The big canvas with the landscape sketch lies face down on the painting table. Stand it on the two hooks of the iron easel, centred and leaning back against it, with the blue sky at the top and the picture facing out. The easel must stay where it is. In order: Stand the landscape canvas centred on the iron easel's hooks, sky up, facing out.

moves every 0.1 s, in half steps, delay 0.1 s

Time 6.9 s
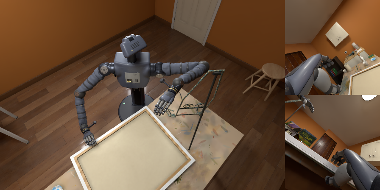C556 R394807338560529425518404478046t515516624i521578626m504576625r487576621l472570609e353767437 L519702358461568438542573554071t515496624i521411626m504410625r488409622l473408608e608705451

Rt500504500i500495500m500495500r500495500l500495500
Rt500504500i500495500m500495500r500495500l500495500
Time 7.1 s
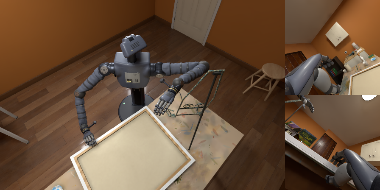C556 R394807338560529425518404478041t515518624i521575626m504573625r487573621l472567609e353767437 L519702358461568438542573554071t515496624i521411626m504410625r488409622l473408608e608705451

Rt500505500i500495500m500495500r500495500l500495500
Rt500505500i500494500m500495500r500495500l500495500
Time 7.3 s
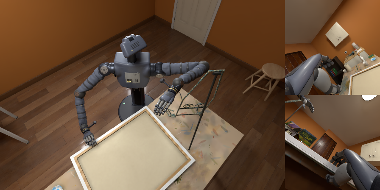C556 R394807338560529425518404478035t515521624i521572626m504570625r487570621l472564609e353767437 L519702358461568438542573554071t515496624i521411626m504410625r488409622l473408608e608705451

Rt500505500i500494500m500495500r500495500l500495500
Rt500505500i500494500m500495500r500495500l500495500
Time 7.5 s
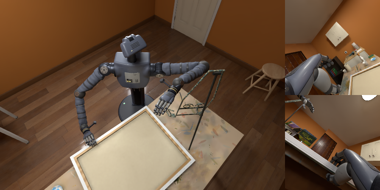C556 R394807338560529425518404478029t515524624i521568626m504567625r487567621l472561609e353767437 L519702358461568438542573554071t515496624i521411626m504410625r488409622l473408608e608705451

Rt500505500i500494500m500495500r500495500l500494500
Rt500505500i500494500m500495500r500495500l500494500
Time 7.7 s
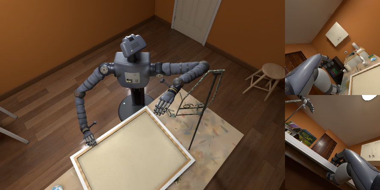C556 R394807338560529425518404478023t515526624i521565626m504564626r487564622l472558609e353767437 L519702358461568438542573554071t515496624i521411626m504410625r488409622l473408608e608705451

Rt500505500i500494500m500497500r500495500l501499500
Rt500505500i500494500m500501500r500495500
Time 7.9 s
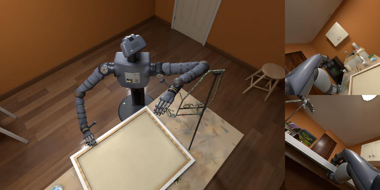C556 R394806338560529425518404478018t516529625i521562626m504562626r487561622l472556610e353767437 L519702358461568438542573554071t515496624i521411626m504410625r488409622l473408608e608705451

Rt500501500i500498500m500499500r500494500
Rt501514496i500492497m500495498r500498499
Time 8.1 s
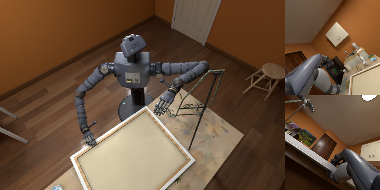C556 R394806338560529425518404478017t516530625i521561626m504563626r487560622l473557609e353767437 L519702358461568438542573554071t515496624i521411626m504410625r488409622l473408608e608705451

Rt502527489i499485493m500491496r501495498
Rt504536483i499480491m500490495r501493497l500499499
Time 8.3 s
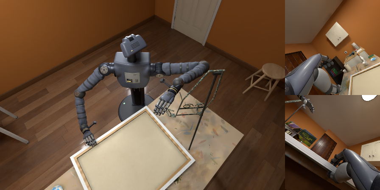C556 R394806338560529425518404478014t516532624i521560625m504561625r487559622l473557609e353767437 L519702358461568438542573554071t515496624i521411626m504410625r488409622l473408608e608705451

R500498500t504534484r501494498 L500496500
R500488500m500490496l500498499e499484499 L499488501e500486500
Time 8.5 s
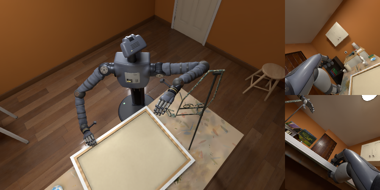C556 R394807338560529425518404478012t516533624i521559625m504560625r487559622l473556609e353767437 L519702358461568438542573554071t515496624i521411626m504410625r488409622l473408608e608705451

R500474500l500499500e500472497 L499476501e500474500
R500458500t504534484m501491497e500460500 L501464501e500464500
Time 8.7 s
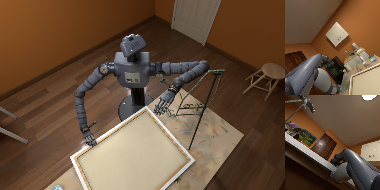C556 R394804338560529425518404478012t516532624i522559625m504559625r488559622l473556609e353764436 L519700358461568438542573554071t515496624i521411626m504410625r488409622l473408608e608702451

R499450501e497454503 L501454501e500458500
R499440501e492446506 L501446501e499450499
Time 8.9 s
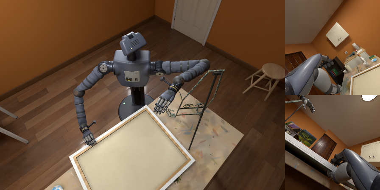C556 R395800338560529425518404478012t516532624i522559625m504559625r488559622l473556609e353760437 L519695358461568438542573554071t515496624i521411626m504410625r488409622l473408608e608698451

R499442501e493448504 L500448503e499450501
R499448501e496452501 L500454503e500454500
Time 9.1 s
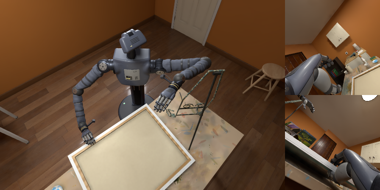C556 R395793338560529426519404478012t516533624i522559625m505559625r488559622l473556609e352754437 L519689358461568438542573554071t515496624i521411626m504410625r488409622l473408608e608692451

R499452501e497454500 L500454503e500456500
R499454501e499456501 L501458501e500458500
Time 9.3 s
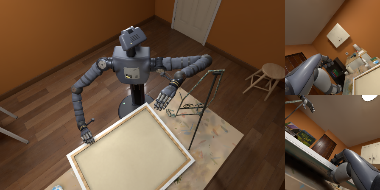C556 R395789338560529426519404478011t516533624i522559625m505559625r488559622l473556609e352749437 L519684358461568438542573554071t515496624i521411626m504410625r488409622l473408608e608687451

R499456501e500458500 L501458501e500458500
R499456501e500458500 L499458501e500458500
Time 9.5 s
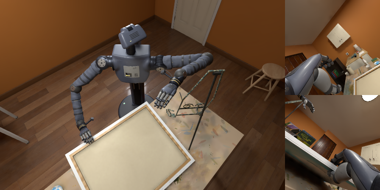C556 R395784338560529426519404478011t516533624i522559625m505559625r488559622l473557609e352745437 L519680358461568438542573554071t515496624i521411626m504410625r488409622l473408608e608683452

R499454501e499458501 L499456501e499458499
R499458501t503533485r500494497l501497499e499460501 L500460503e500460500
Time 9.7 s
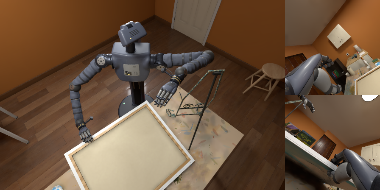C556 R395780338560529426519404478011t516533624i522559625m505559625r488559622l473557609e352740437 L519675358461568438542573554071t515496624i521411626m504410625r488409622l473408608e607678451

R499460501e499462501 L501460501e500462500
R499462501e501464501 L500464503e500464500
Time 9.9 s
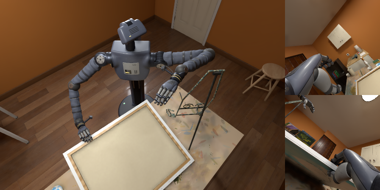C556 R395776338560529426519404477011t516533624i522559625m505559625r487558621l473557609e352736437 L519671358461568438542573554071t515496624i521411626m504410625r488409622l473408608e607674451

R499458501e501462501 L500462503e501462499
R500454503e500456503 L500456503e500458500
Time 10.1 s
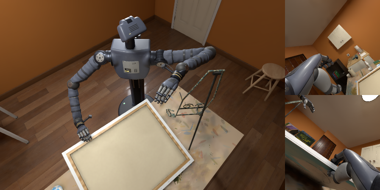C556 R394772338560530426519404477011t516533624i522559625m505559625r487558621l473557609e352732437 L519667358461568438542573554071t515496624i521411626m504410625r488409622l473408608e608670451

R500454503e499456501 L501456501e500456500
R497458503e500460500 L500460503e500460500
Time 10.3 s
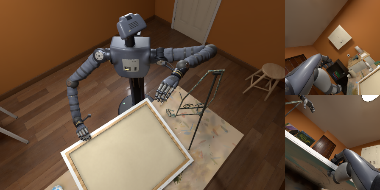C556 R395767338560530426519404477011t516533624i522558625m505559625r487558621l473557609e352727437 L519663358461568438542573554071t515496624i521411626m504410625r488409622l473408608e607665451

R497466503e504466499 L500470503e501466499
R499478501e506478500 L500482503e501478499
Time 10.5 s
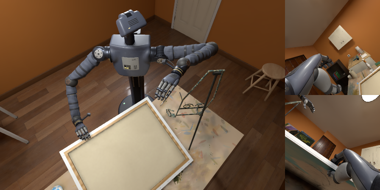C556 R394763338560530426519404477011t516533624i522558625m505559625r487558621l473557609e352723437 L519659358461568438542573554071t515496624i521411626m504410625r488409622l473408608e608662451

L500492500
L500498500
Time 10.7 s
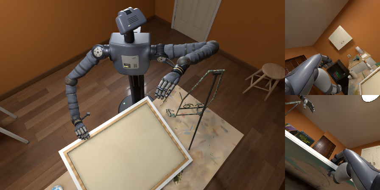C556 R394763338560530426519405477011t516533624i522558625m505559625r487558621l473557609e353722436 L519658358461568438542573554071t515496624i521411626m504410625r488409622l473408608e608661451

hold
hold
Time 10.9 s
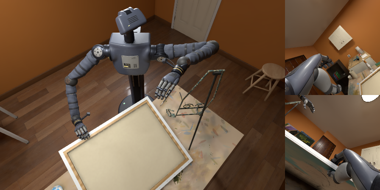C556 R394763338560530426519405477011t516533624i522558625m505559625r487558621l473557609e353722437 L519658358461568438542573554071t515496624i521411626m504410625r488409622l473408608e608661451

hold
R507474501501502499500 L501500487499502501500
R513450501504502499500 L503502469499502504500
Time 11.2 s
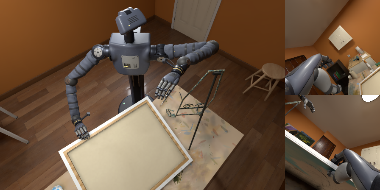C556 R394762338560530426519405477011t516533624i522558625m505559625r487558621l473557609e352721437 L519658357461568438542573553071t515496624i521411626m504410625r488409622l473408608e607660451

R521424501507502501500 L501502456499502507500
R525408500510504504500 L498502453497504509500
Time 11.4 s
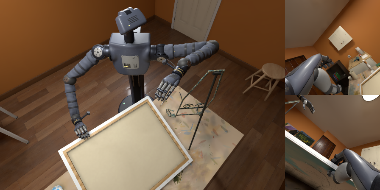C556 R396756338560532426520405475011t516533624i522558625m505559625r487558621l473558609e348716440 L519659353459567438541574553071t515496624i521411626m504410625r488409622l473408608e606658449

R531398497513504504500 L493502459499502510500
R534398494513502504500 L491500466499500510500
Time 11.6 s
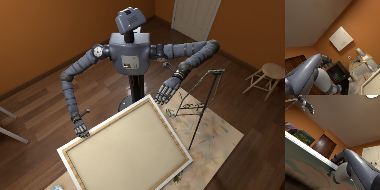C556 R399747338558537427522407470011t516533624i522558625m505559625r487558621l473558609e344710443 L518659348456565438540576552071t515496624i521411626m504410625r488409622l473408608e605656445

R537398491513502504500t503532485i498483493r501494498l502495498 L488500475501498510500
R538400487513504504500 L489498480501498510500
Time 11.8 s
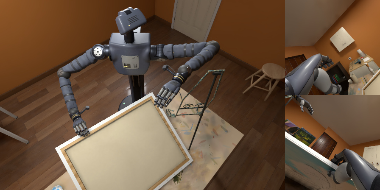C556 R402737337557542429524409465011t515533624i522558625m505559625r487559621l473558609e341705444 L517659344454564438537577552071t515496624i521411626m504410625r488409622l473408608e604656442

R539404483513504504500 L487498487503496508500
R539404477514504503500 L486498492503494508500
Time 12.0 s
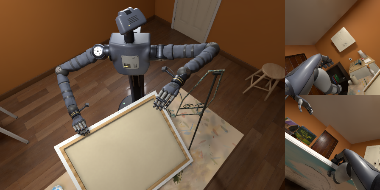C556 R406727335555547431526412460011t515533624i520558625m505559625r487559622l473559609e340702444 L515659342452563438534578553071t515496624i521411626m504410625r488409622l473408608e604657439

R542406471514504503500 L484498496504492510500
R545408469516504504500t505533485i501485494m500493497r501493497l501495498 L484498499507490510500
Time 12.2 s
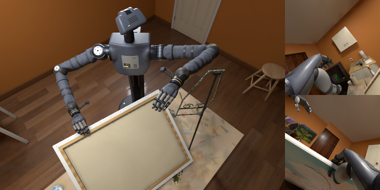C556 R411717332553552433527415455011t515532624i519558625m505558625r487559622l473559609e341699442 L513659341452562438530578555071t515496624i521411626m504410625r488409622l473408608e603658437

R544410464516504504500 L483498503507488510500
R544412461514504503500 L482500507507486510500
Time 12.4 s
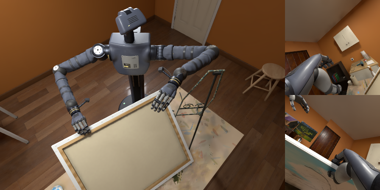C556 R416709329551558436529419449011t515532624i521558625m505558625r487559622l473559609e342696437 L511659341452562438525577559071t515496624i521411626m504410625r488409622l473408608e603658435

R542414454514506503500e525454438 L485500510509484511500
R543416450514506503500e531448435 L486502511510482510500
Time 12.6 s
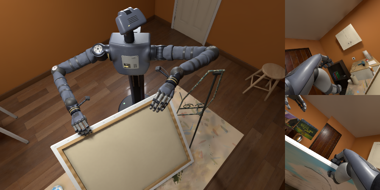C556 R420700325549563440530423444011t515532624i522558625m505558625r487559622l474559609e344690430 L509659342453563437519576562071t515496624i521411626m504410625r488409622l473408608e602658433

R545418446513506501500e539452432 L489504514511478511500
R543424447514506500500l500495499e545454432 L489506517514474511500
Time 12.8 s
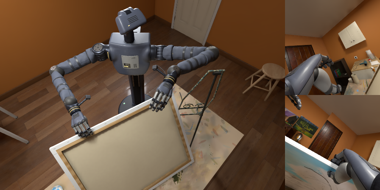C556 R425692319547567443530427439011t515532624i522558625m505558625r487559622l474560609e348684423 L508659343455563437511574566071t515496624i521411626m504410625r488409622l473408608e601657431

R539436449511506500500e545460443 L493506518516472513500
R532446453510506499500e545472449 L499508518516470513500
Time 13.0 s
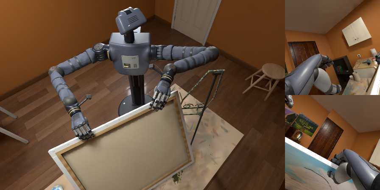C556 R430686314546571446530431435011t515532624i522558625m504558625r487559622l474560609e353679416 L507660345459565436501571571071t515496624i521411626m504410625r488409622l473408608e599654429

R524458462507506496500 L506510517514470511500
R518466467504504496500 L511512514514470508500
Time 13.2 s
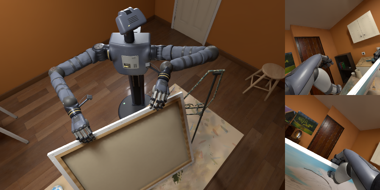C556 R434681309545573449530433432011t514532624i522558625m504558625r487559622l474561609e357677412 L508661346463567435489566574071t515496624i521411626m504410625r488409622l473408608e597651428

R513474476501504496500 L516512510514470508500
R510478482500504494500t506533485l499493498 L517512508514470508500e481484482
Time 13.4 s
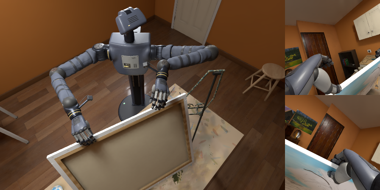C556 R436679306545574450529434430011t514532624i522558625m504558625r487559622l474561610e360675409 L509663347468569435479562576071t515496624i521411626m504410625r488409622l473408608e595649426

R504484487500504494500 L518514507513474507500
R501490493500504494500 L518512504511478506500
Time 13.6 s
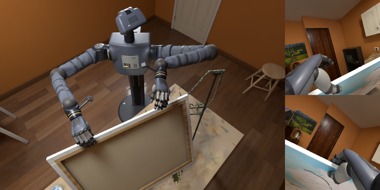C556 R437677304546573450528434430011t514532624i522557625m504558625r487559622l474561610e361675408 L511665348472571436469557576071t515496624i521411626m504410625r488409622l473408608e593648424

R499492499499504493500 L516508501507484504500
L510506501506488503500
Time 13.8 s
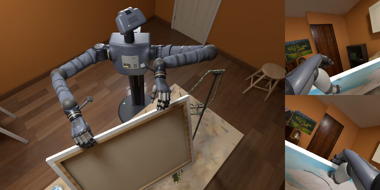C556 R437676303546573450527434430011t514532624i522557625m504558625r487559622l474561610e362675408 L513666348476573436462553576071t515496624i521411626m504410625r488409622l473408608e592647424

R497496500 L506502503
Rt508534485i498486494m500494497l498492498
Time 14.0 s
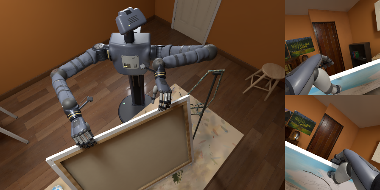C556 R437676303547572449527434430011t514532624i522557625m504558625r487559622l474562610e361675408 L514666348477574437459552575071t515496624i521411626m504410625r488409622l473408608e592646423

hold
hold
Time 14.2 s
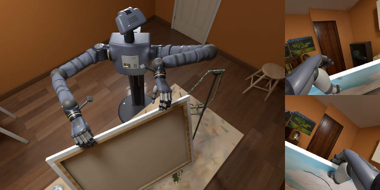C556 R437676304547572449527434430011t514532624i521557625m504558625r487559622l473561610e361675408 L514666348478574437459552575071t515496624i521411626m504410625r488409622l473408608e592646424

L496510493501498499500t500496500i500504500m500504500r500504500l500506501
L490520485501496496500t500495500m500505500r500505500l500507501
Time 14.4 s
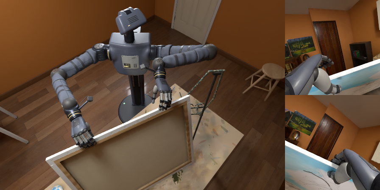C556 R437676304547572449527434430011t514532624i521557625m504558625r487559622l473561610e361675408 L514666348478574437459552575071t515496624i521411626m504410625r488409622l473408608e591646423

L486530475503496491500i500504500m500505500r500505500l500507501
L486536469504494490500t500496500i500504500m500505500r500505500l500505500
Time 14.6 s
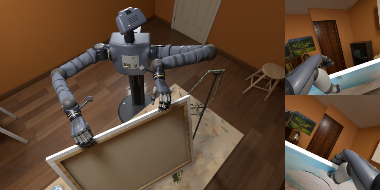C556 R437676304547572449527434430011t514532624i521557625m504558625r487559622l473561610e361675408 L513669346480575437459552575064t515493624i521414626m504414625r488413622l473414609e589645420

L488536472t500496500i500505500m500505500r500505500l500505500
L491528477t500496500m500505500r500505500
